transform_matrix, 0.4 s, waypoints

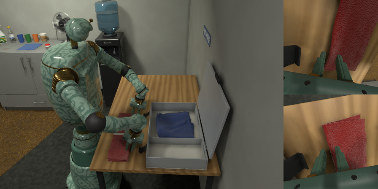R 362 -262 47, -30 0 -95, -95 -1 30, 22. L 356 77 44, -29 0 -96, -96 -1 29, 25. Base. Camera 561 -1223 997, -10 85 -52, 100 9 -5
right matrix: 0.006 -0.953 -0.304 0.362 -1.000 -0.005 -0.003 -0.262 0.001 0.304 -0.953 0.047; gripper: 0.022
left matrix: 0.009 -0.956 -0.294 0.356 -1.000 -0.009 -0.001 0.077 -0.002 0.294 -0.956 0.044; gripper: 0.025
base: 0.000 0.000 0.000

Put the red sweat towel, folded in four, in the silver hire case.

right matrix: 0.006 -0.966 -0.260 0.363 -1.000 -0.004 -0.006 -0.262 0.004 0.260 -0.966 0.062
left matrix: 0.010 -0.969 -0.247 0.358 -1.000 -0.011 0.002 0.077 -0.005 0.247 -0.969 0.059
